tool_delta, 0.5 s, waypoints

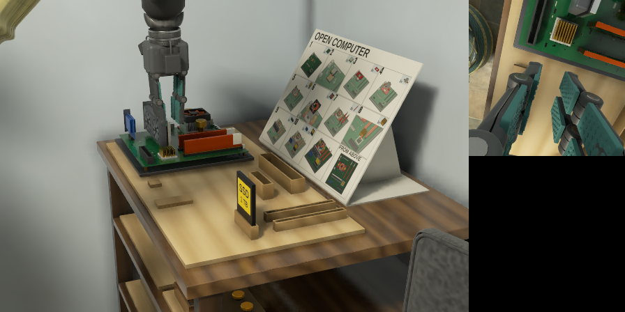R -139 395 1326, 0 100 1, 93 0 38, 23. Camera 544, 0 35 94, 100 1 0

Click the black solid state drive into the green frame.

R304532495500499500500
